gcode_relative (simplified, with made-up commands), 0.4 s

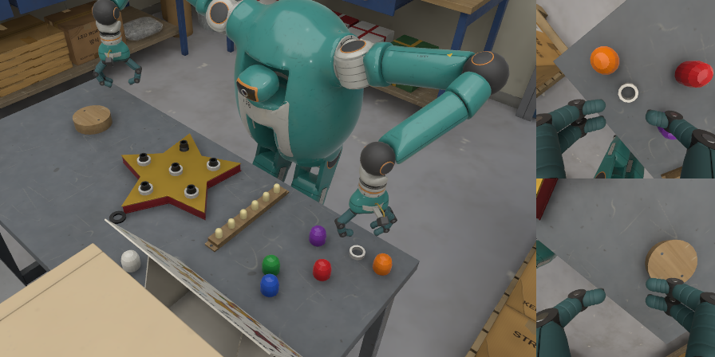R 321 -428 144, 0 1 -100, 74 -68 0, 48, tips 0 -33 129, 12 32 131, -12 32 131. L 287 461 73, -2 -1 -100, 80 -59 -1, 48, tips 0 33 130, 12 -32 131, -12 -32 130. Base. Camera 1048 808 948, -57 -49 -66, -66 75 1

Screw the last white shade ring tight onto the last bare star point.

T1 G91 G1 X0.0 Y0.0 Z0.0 A0.0 B0.0 C0.0 S48.5
T2 G91 G1 X-0.1 Y1.6 Z-11.8 A0.0 B-0.3 C0.4 S48.0
